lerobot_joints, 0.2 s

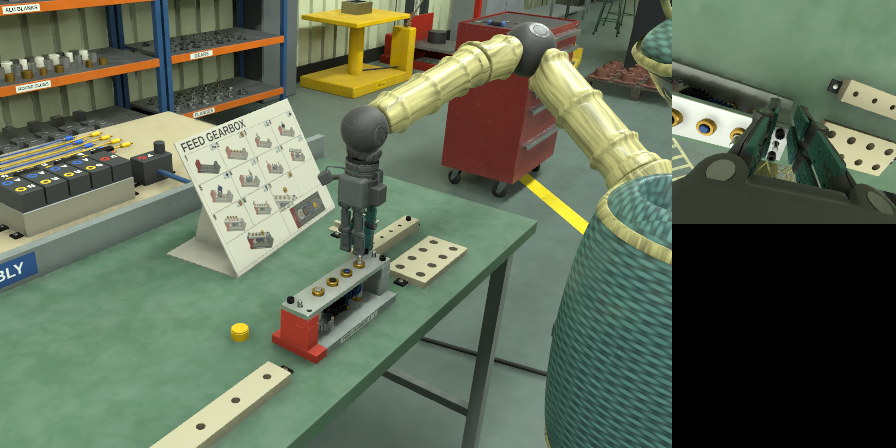R joints 123 24 72 113 -63 -76 78, 596 56 931, 0 0 -100, 5 -100 0, 20. Torso joints 455. Base. Camera -40 1022 1527, 52 -73 -44, -80 -60 4
{"j1.pos": 123.4, "j2.pos": 24.0, "j3.pos": 71.7, "j4.pos": 112.7, "j5.pos": -63.0, "j6.pos": -76.3, "j7.pos": 77.8, "grip.pos": 18, "t1.pos": 454.7, "forward.pos": 0.0, "left.pos": 0.0, "turn_left.pos": 0.0}

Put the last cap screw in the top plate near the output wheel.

{"j1.pos": 123.7, "j2.pos": 24.1, "j3.pos": 71.9, "j4.pos": 112.4, "j5.pos": -62.6, "j6.pos": -76.6, "j7.pos": 77.0, "grip.pos": 18, "t1.pos": 454.8, "forward.pos": 0.0, "left.pos": 0.0, "turn_left.pos": 0.0}
